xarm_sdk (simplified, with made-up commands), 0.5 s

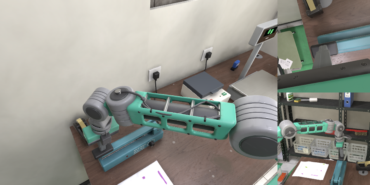R 591 440 889, 11 8 -99, 3 -100 -8, 0. Camera 229 495 1503, 62 -38 -69, -52 -86 1
arm.set_servo_cartesian([591.2, 439.7, 888.7, -175.3, -6.6, 1.4])
arm.set_gripper_position(0)

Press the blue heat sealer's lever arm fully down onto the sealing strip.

arm.set_servo_cartesian([591.6, 413.7, 968.6, -175.4, -6.5, 1.4])
arm.set_gripper_position(2)
